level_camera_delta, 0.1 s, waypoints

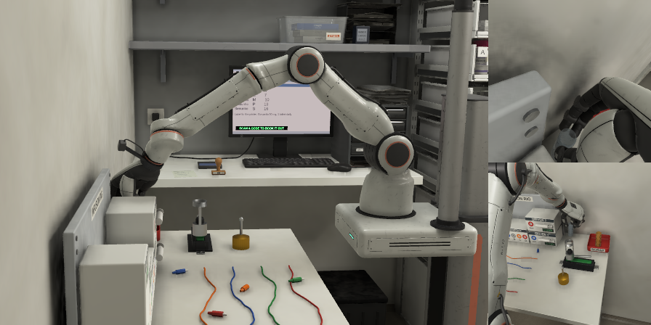R -347 485 1669, -20 94 -27, -58 10 81, 24, tips 22 44 176, 33 89 178, 8 90 178, -14 57 87, -30 57 78. Camera 1460, 0 18 98, 100 -1 0

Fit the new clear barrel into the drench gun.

R535428523500500500485t500509498i499497499m500496499r499502495l499502495
